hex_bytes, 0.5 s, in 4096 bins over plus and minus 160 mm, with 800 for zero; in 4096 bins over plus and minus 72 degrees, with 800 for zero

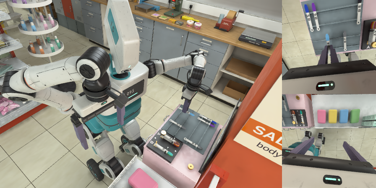R -94 478 339, 0 100 0, -72 0 -69, 128. L 297 725 687, 0 100 1, -60 1 -80, 10. Base. Camera 785, 4 67 74, 100 -6 0

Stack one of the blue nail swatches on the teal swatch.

800800800800800800000868E08790800800800FF2800800800
